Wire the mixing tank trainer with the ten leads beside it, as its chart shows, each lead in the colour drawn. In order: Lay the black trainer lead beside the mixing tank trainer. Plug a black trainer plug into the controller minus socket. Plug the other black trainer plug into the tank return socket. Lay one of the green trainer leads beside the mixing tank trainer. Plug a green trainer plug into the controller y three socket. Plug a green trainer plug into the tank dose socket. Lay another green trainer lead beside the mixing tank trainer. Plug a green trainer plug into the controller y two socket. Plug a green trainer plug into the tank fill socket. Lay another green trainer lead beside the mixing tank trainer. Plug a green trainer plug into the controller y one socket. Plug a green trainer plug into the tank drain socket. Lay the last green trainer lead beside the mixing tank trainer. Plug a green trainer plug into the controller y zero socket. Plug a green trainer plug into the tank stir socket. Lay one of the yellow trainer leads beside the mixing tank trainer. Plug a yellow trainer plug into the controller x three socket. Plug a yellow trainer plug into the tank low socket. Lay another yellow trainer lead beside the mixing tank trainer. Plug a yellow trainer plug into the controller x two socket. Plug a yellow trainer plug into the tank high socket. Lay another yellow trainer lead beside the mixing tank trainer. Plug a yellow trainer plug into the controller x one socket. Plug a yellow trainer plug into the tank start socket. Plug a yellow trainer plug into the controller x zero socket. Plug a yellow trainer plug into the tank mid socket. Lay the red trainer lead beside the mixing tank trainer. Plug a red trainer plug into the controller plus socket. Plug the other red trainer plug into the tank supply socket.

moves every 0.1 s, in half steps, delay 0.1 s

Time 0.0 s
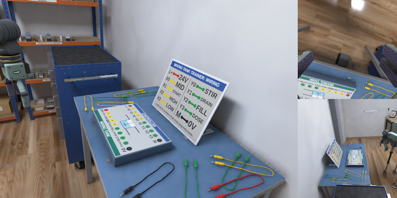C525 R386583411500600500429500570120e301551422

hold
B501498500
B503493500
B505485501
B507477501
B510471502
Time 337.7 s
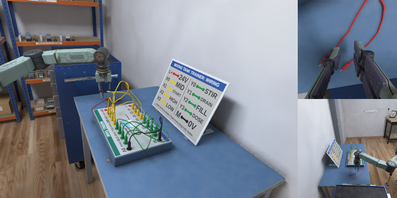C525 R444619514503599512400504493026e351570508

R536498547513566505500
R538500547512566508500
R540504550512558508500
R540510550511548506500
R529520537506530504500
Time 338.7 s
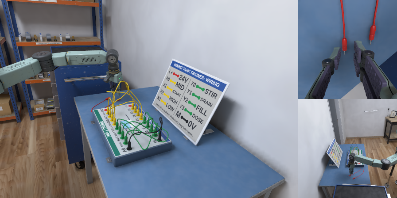C525 R457623532505598520417493555026e365572504

hold
hold
hold
R501500497
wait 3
R501512502
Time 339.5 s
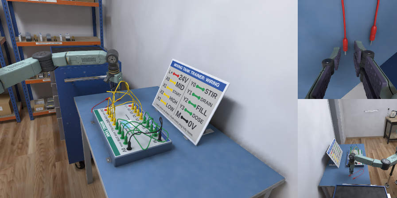C525 R457623531505598521417493555026e365572504

R503526501
R505542502
R505550502502502499500
R501544502
R500528500500500500500
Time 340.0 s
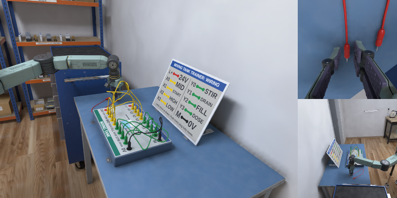C525 R458632532506598521417493555026e365575504

R500514500
R500506500500500500475
R500504500
hold
hold
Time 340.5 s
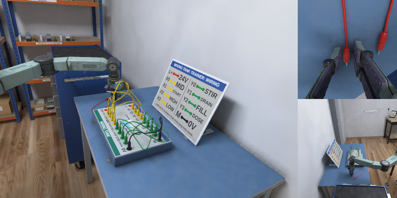C525 R457634532505598521417493555021e365577505

hold
hold
hold
hold
hold
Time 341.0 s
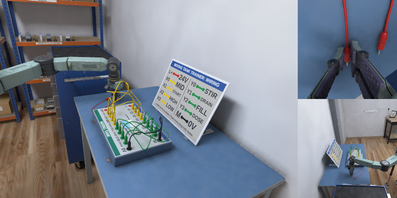C525 R458634532505598521417493555011e365577505

hold
R502500499
R502488499
R502470499498498496500
R498448496496486486500
R498440495491470474500e457492517
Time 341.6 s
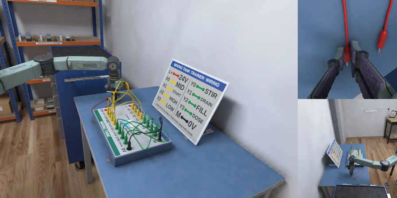C525 R458631532506598521417494555011e365576505

R500446491486460463500
R502458486481454458500
R504468479477452458500
R506474473473454457500
R509480470469456459500
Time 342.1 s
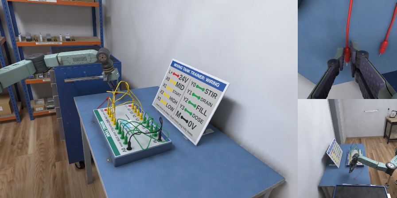C525 R458619528531594515406528521011e350577509

R510482467465456461500
R510484467463460461500
R511486465459460461500
R509488466457462462500e463568501
R512488467456464465500
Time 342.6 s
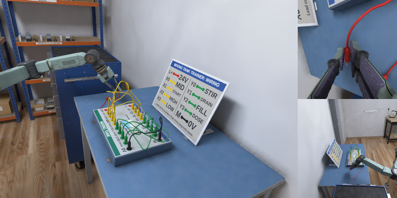C525 R460614521557582507421557478011e337588512

R512490467452468466500
R511490465449470468500
R511490465447472469500
R514490463444474468500
R515492465443478470500
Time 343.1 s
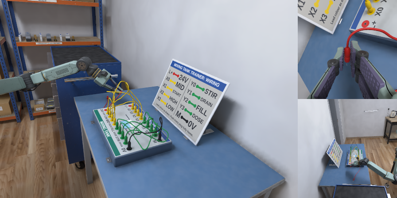C525 R464611510581558496457555428011e329607510

R515494465441482471500
R518496466442486473500
R521500464440488474500
R533508457449492479500
R547516453460494485500
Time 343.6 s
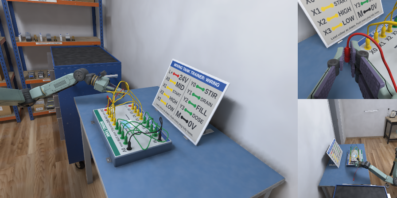C525 R468609501594530487481517403011e329629501

R546520465479498492500
R534522483
R518514496
R505506498
hold
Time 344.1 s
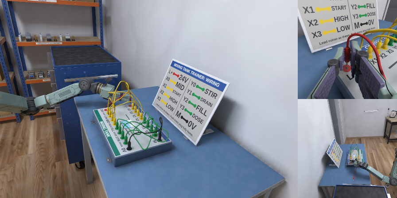C525 R478613494597520484484500401011e336637495

hold
R499504503
R497508503
R499510503
R501510502
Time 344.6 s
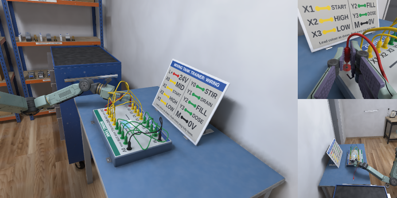C525 R478614495597520484484500401011e335637495

R500512500
R500514500
hold
R500506500
hold
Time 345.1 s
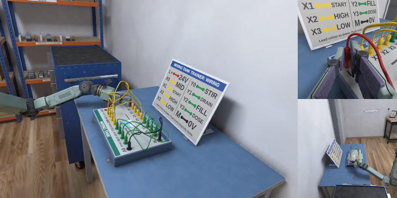C525 R478617495597520484484500401011e335639494

hold
R500516500502500504500
R502526499501500506500
R503530501501500506500
R502532499501500508500
R502532499
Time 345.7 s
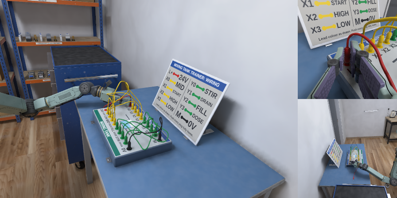C525 R478618495597520485484500401011e335640494

hold
hold
hold
hold
hold
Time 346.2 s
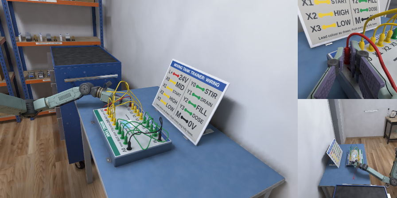C525 R478620495597520485484501401011e335640493

hold
R502522499499500507500
R500510500500500504500
R500500500498500501500
R498498501
R498498501500500500514
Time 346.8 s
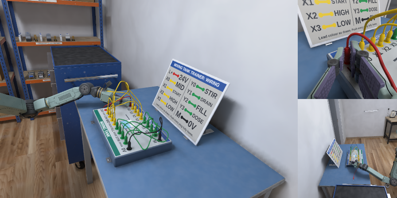C525 R478620495597520485485500401011e335640493

hold
R500498500
hold
R498500501
R486498502
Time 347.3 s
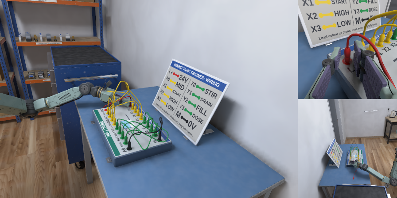C525 R478619495597520485485500401025e335640493

R470492507
R449480514507500506500
R435468522515500515500
R446466530530502528500
R463472536540504541500
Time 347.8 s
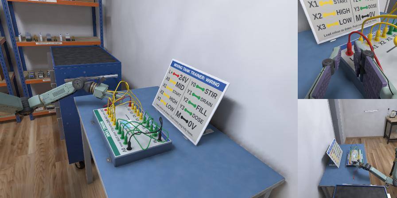C525 R466615498595528487485506401025e327638495

R474480540545508548500
R475490542543510549500
R475498542541514548500
R476502541537516549500
R477502543536518552500
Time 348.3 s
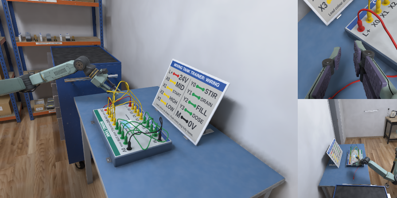C525 R459612509573568498467532411025e329607510

R479502542533518551500
R478506540531520552500
R478508540530524553500
R476508541526526554500
R478510540522526554500
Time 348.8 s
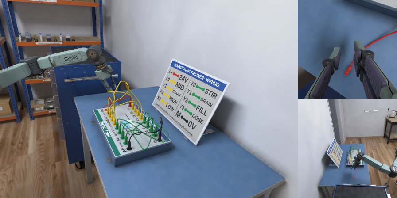C525 R453613519535593510435532431025e342581511

R479512542519526557500
R481516541516526556500
R476524545511524550500
R473532547507518541500
R479536536506510524500
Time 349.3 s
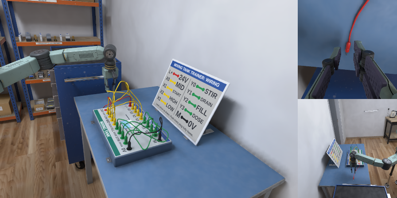C525 R447617530492598519413502451025e362569505

R490532517
R498522505
R499510503500500500500
hold
hold
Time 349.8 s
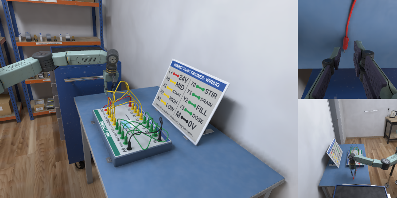C525 R444623534485597521411496454025e365571504

R500512500497504499500
R501524502494508496500
R502540504489514494500e487530510
R499550503487516495500e485538511
R499546503492510497500
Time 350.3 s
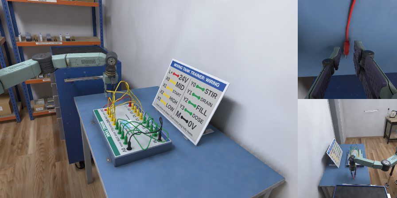C525 R445627534489598517409497459025e363575505

R500532500
R502514499499502498500
R500506500500502500475
R500504500500500500500
R500504500
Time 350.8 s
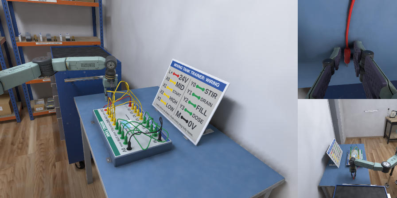C525 R444634535491599514407496464023e362579506

hold
hold
hold
hold
hold
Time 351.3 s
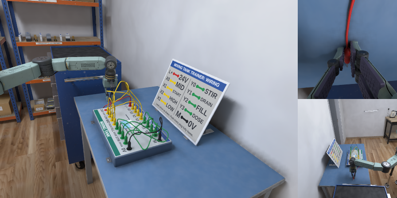C525 R444634535491599514407497464011e362579506

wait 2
R500500500
R500488500
R500470500501498497500
R498442496498492486500
R496424491494484472500
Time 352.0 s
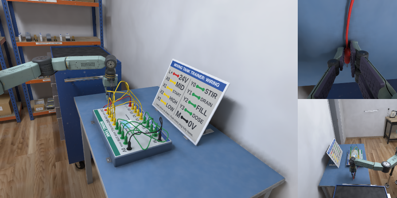C525 R444633535491599514407497464011e361578506

R492432477490476458500
R491452460485470452500
R490468448481468447500
R489474441477468447500e396564517
R491480439473470449500
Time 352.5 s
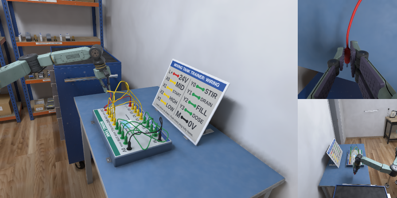C525 R443617527526596508422526443011e339579512

R492484436470472447500
R492486436468472446500
R490486437464476448500
R492488436461480452500
R494490437459482452500
